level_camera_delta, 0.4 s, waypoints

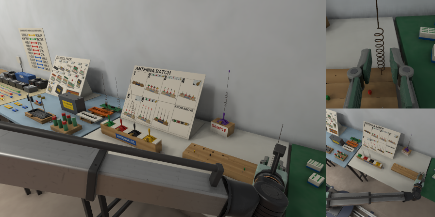R 339 411 477, 55 21 81, 83 0 -56, 26. Base. Camera 476, -1 41 91, 100 2 0

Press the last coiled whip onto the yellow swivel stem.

R500500501500500500474 B500500500
